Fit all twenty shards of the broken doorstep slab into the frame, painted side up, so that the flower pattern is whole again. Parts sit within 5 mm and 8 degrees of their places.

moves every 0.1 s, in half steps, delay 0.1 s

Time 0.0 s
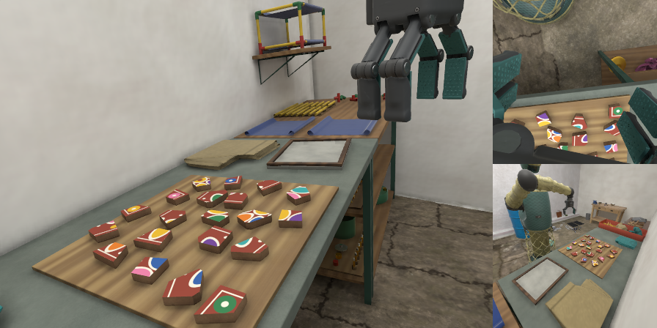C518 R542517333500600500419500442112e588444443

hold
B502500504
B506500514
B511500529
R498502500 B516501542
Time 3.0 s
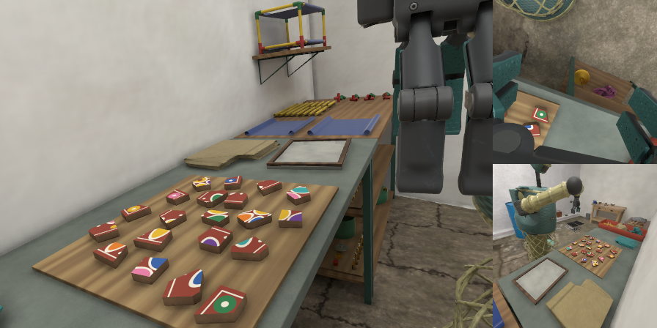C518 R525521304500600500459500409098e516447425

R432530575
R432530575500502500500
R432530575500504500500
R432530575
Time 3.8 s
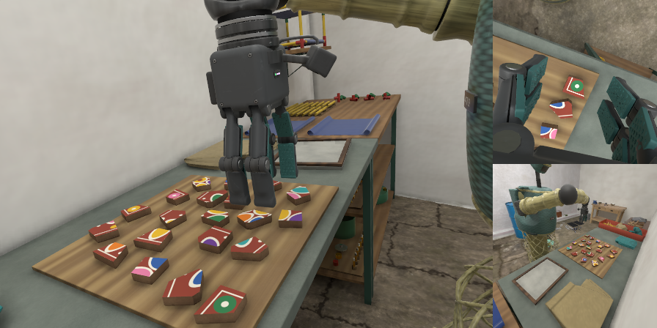C518 R497533335500600499455500411070e519458452

R432532575500504500500
R432532575
R432530575502502502500
R432530573502504502500e512530537
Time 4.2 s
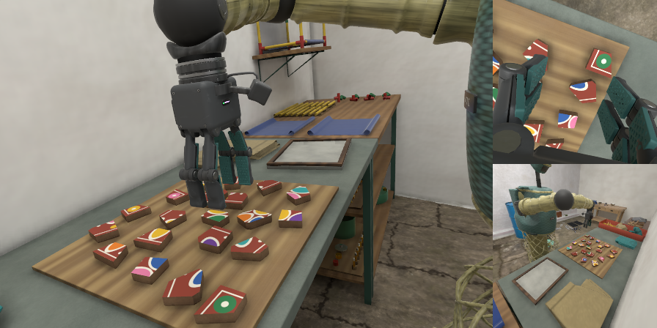C518 R481540352501600499453499412070e522464464

R432530573
R432530575500502500500
R432530575500504500500
R434530573
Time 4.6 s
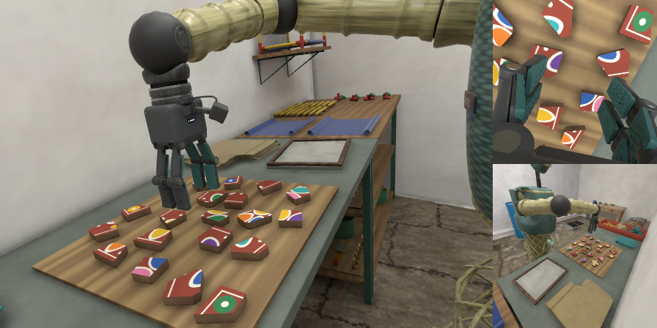C518 R466547369500600499451500413070e525471472

R432530575502504502500
R432532575
R432530573
R432528575500504500500
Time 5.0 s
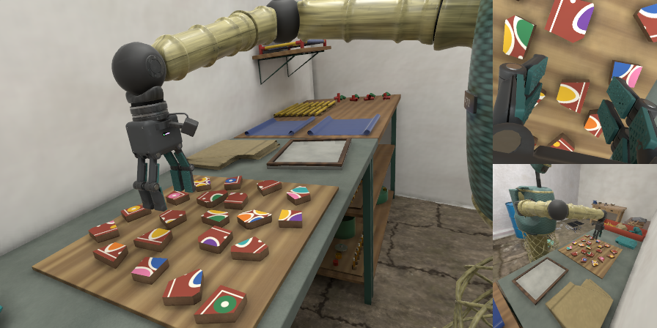C518 R451554386500600500449500414070e527476477

R432526575
R432524575502504502500
R430520573e494526497
R432516571502502502500e491528493
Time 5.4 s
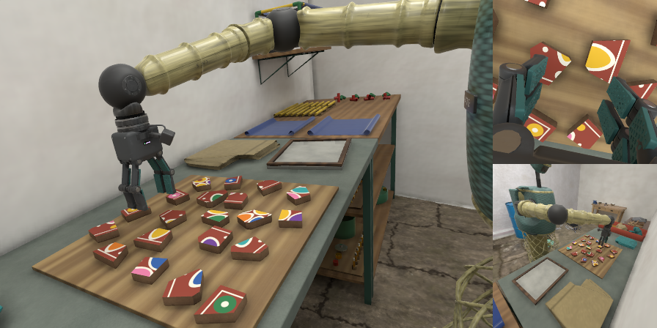C518 R436560403501600499447500415070e527482478

R437518568500504502500
R441518562
R453516549
R462514536502502502500
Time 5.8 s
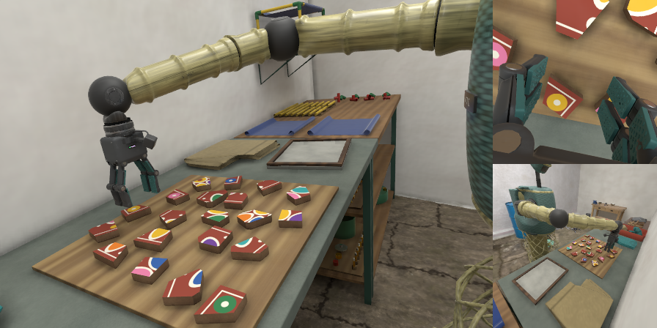C518 R422565419501600499445500416070e525488476

R473508523
R485504512
R493502505
hold
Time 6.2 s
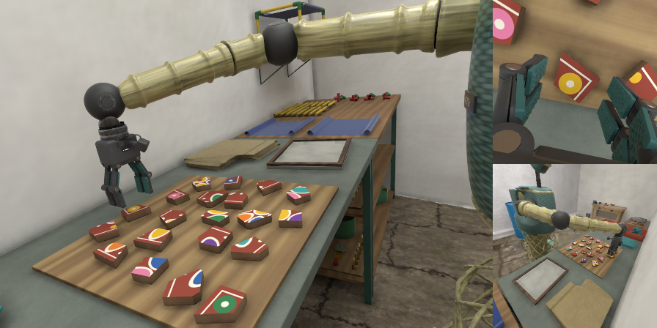C518 R415567426500600500445500417070e523490474

hold
hold
hold
R498502498
R496508498
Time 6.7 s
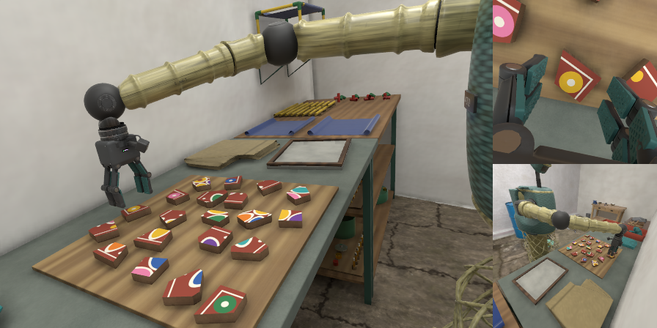C518 R415567425500600500445500417070e523490474

R494518495
R492526495
R496530498
R500528498
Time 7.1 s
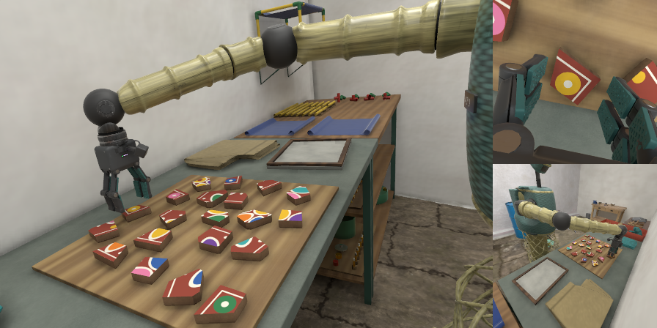C518 R414571425500600500445500417070e522492472

R500520498
R500512500
R500506500
hold
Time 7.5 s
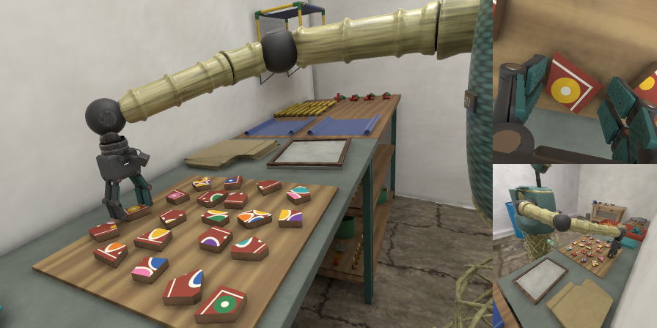C518 R414576425500600500445500417070e522495472

R500500500500500500477
hold
hold
hold
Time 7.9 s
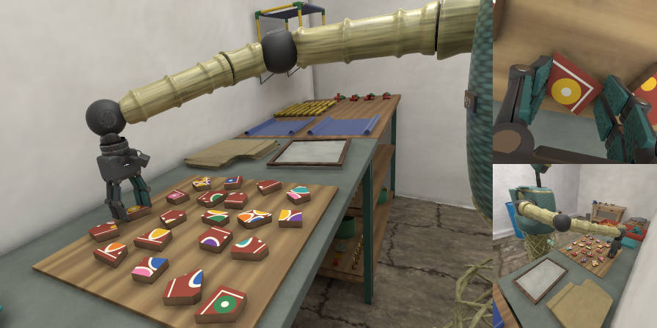C518 R414576425500600500445500417059e522495472

hold
hold
R500490498
R502478500
R510460505500502500500
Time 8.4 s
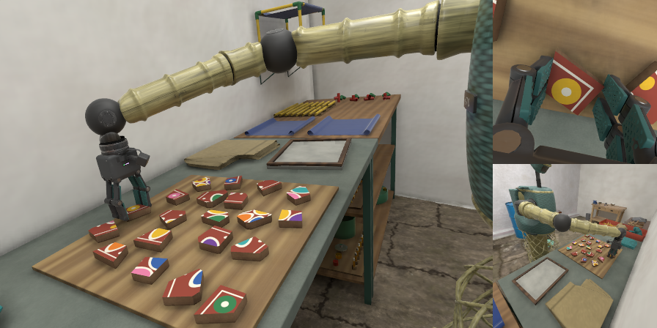C518 R414575425500600500445500417058e522495472

R521450512500506500500
R537456526500512500500
R556472538500516498500
R573486550498520498500
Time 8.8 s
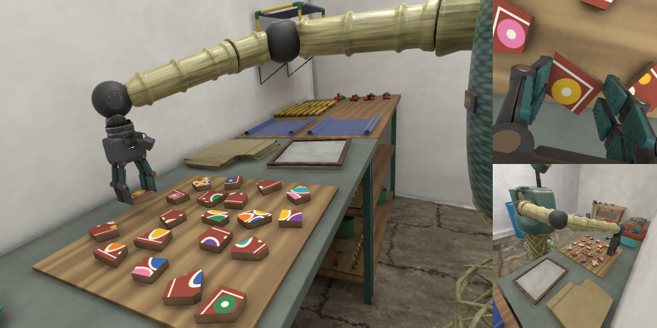C518 R420566429499600500439500421058e526489478

R586494557498524498500
R592500560500526498500
R592500560500526498500
R590498560500526498500
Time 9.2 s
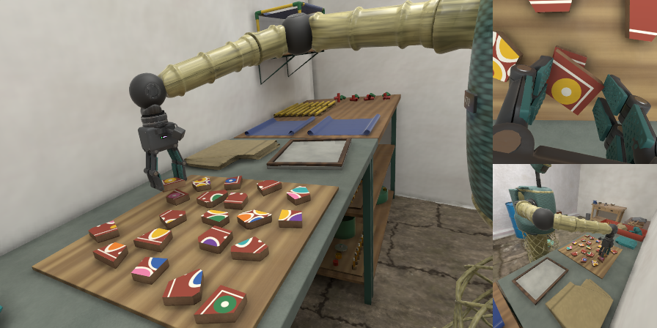C518 R441565443499600500424500435058e544483500

R592500562500528498500e581498571
R592500562498528498500e587500569
R592500560498526498500
R590498560500526498500
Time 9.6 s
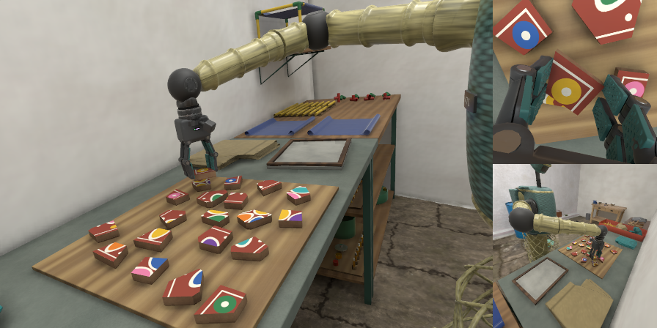C518 R459565455499600500414499449058e558483511

R592498560500526498500
R592500562500526498500
R590500562500526500500
R592500560500526498500e600508543
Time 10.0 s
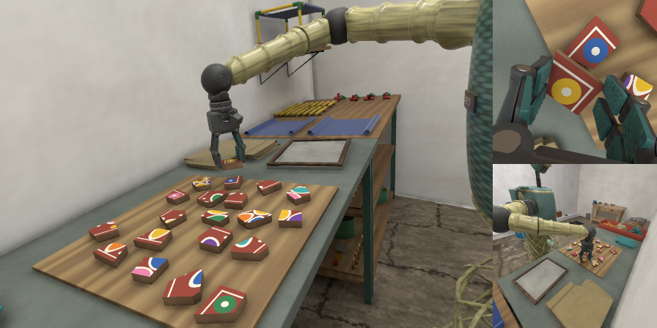C518 R479565468499600500406499467058e579481523

R592500560500526498500
R590500560500526498500
R588502560500526498500
R585508555500526498500
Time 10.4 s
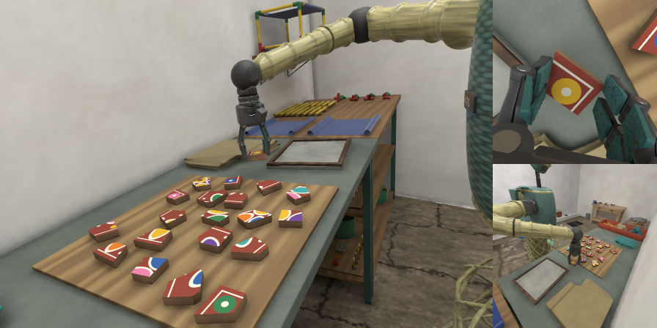C518 R499565481499600500401499486058e602482532

R577510550500522498500
R562510541500518500500
R549512531500514500500e561518508
R532510521500510498500e536514504
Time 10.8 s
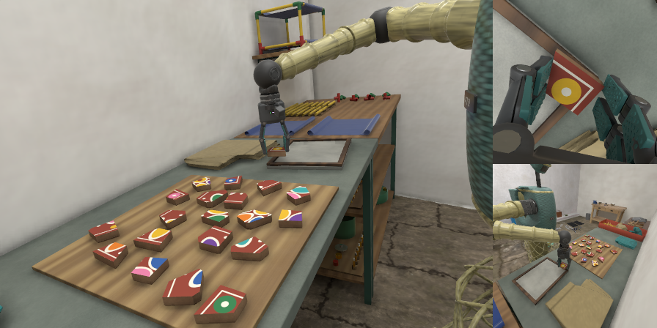C518 R515568492499600500400499502058e622484536

R519504512e522508502
R508500503e510506501
R502498500502500500500e502500500
Re500498500
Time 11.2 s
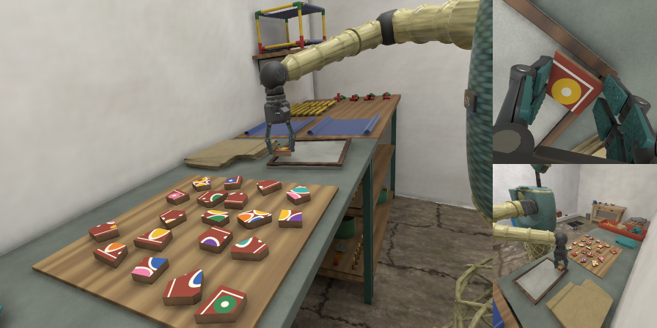C518 R519569494500600500400500506058e628487537

hold
R498500498
R496502500
R494506499
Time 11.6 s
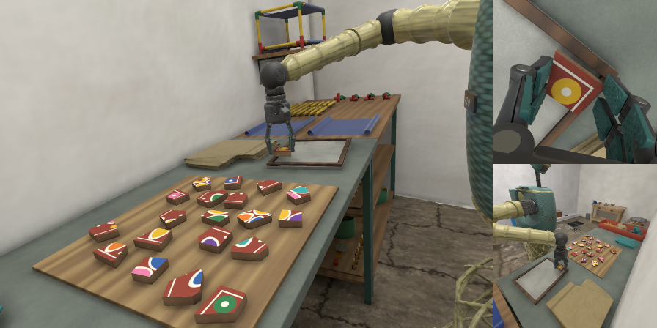C518 R518569494500600500400500506058e628487537

R496508500500502500500
R498510500
R500510500
R500510498
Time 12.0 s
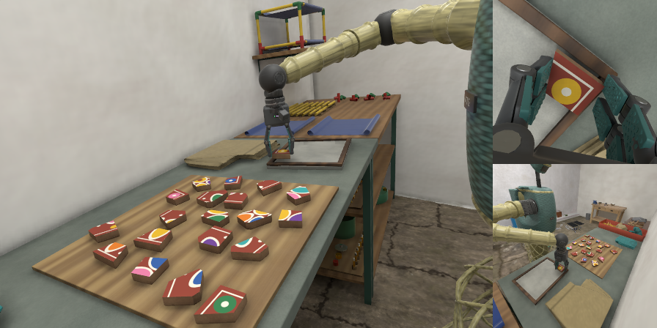C518 R518571494500600500400500507058e627487536

R500510498
R500510498
R500510500
R500508500
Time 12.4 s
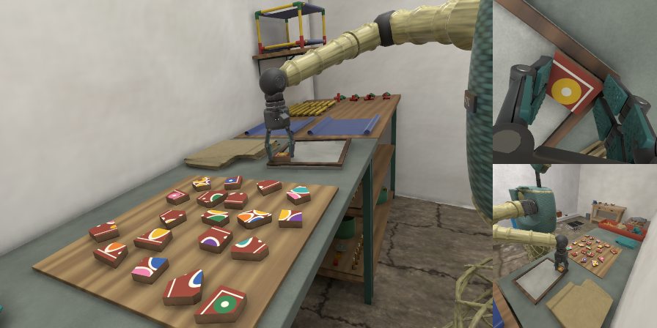C518 R518574494500600500400500507058e626488537

R500506498
R498504498
hold
hold
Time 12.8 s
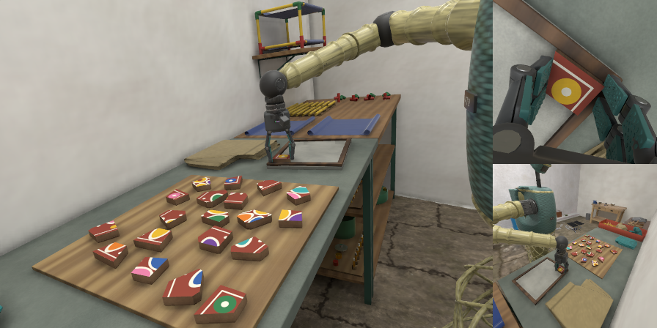C518 R517575494500600500400500507058e626488537

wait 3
R500498498
hold
hold
R500498498500500500510
R500498498500500500505
hold
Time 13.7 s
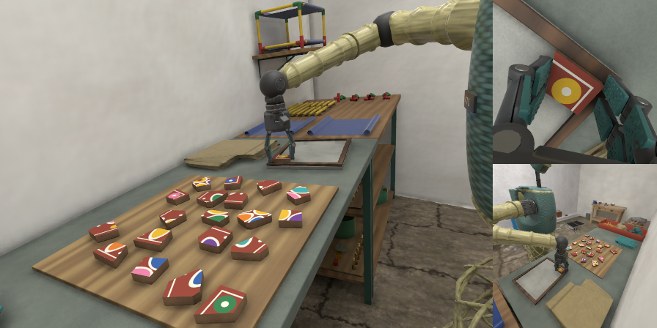C518 R517575494500600500400500507067e626488537

hold
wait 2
R500492498
R496482496
R485470488500504500500
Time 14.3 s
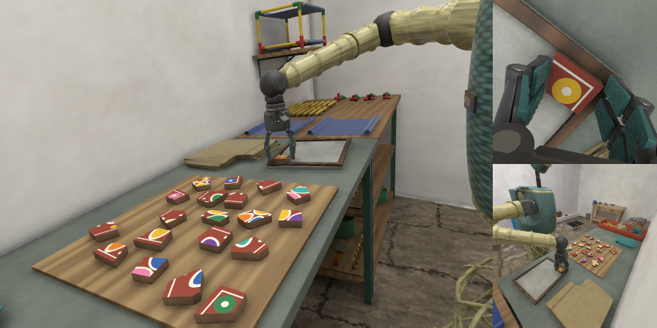C518 R518575494500600500400500507064e626488537

R472462479500508500506
R454468463500512500500
R437478449500516500500
R424490438500520500500e401492482
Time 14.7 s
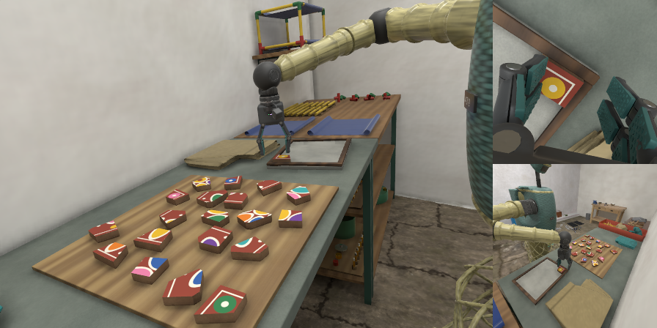C518 R511568489500600500401500512070e619485536

R417496433500524500500
R415500431500524500500
R415500431502524500500
R415500431502524502500
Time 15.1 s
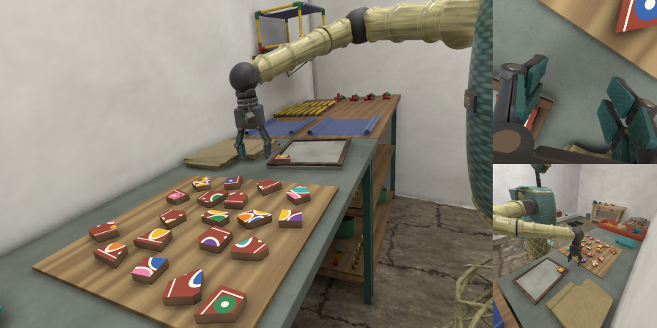C518 R494567475500600500404500529070e596482530

R413498431500524502500e402498458
R415498431500524502500e404504454
R415500431500524502500e407504450
R415500431500524502500
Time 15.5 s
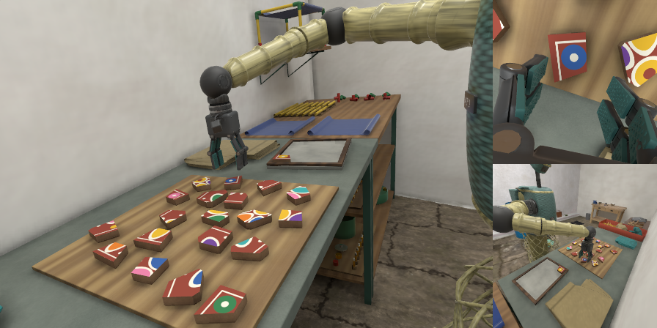C518 R474566460500600501411500547070e574481521

R415498431500522502500
R413498432500522502500
R413500432500524502500
R415500431500524502500
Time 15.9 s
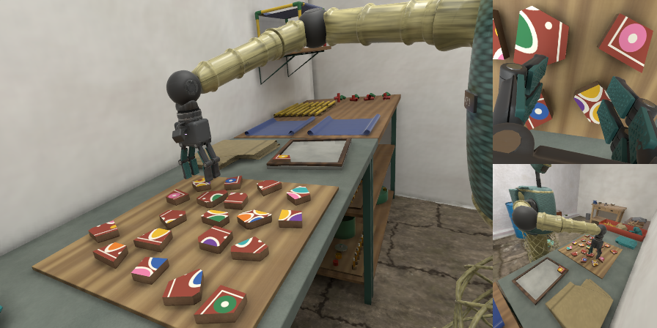C518 R453566443501600500423500564070e549481503

R415500433502524502500e423510426
R415500433502524502500e426514422
R415500433500524502500e432514420
R415502433500524502500
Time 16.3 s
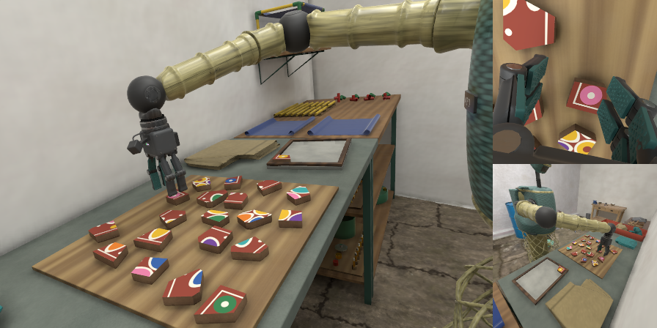C518 R436566430501600500434500575070e536483490

R415506433502524502500
R418508437502522502500
R427512444500518502500
R442516456500516502500
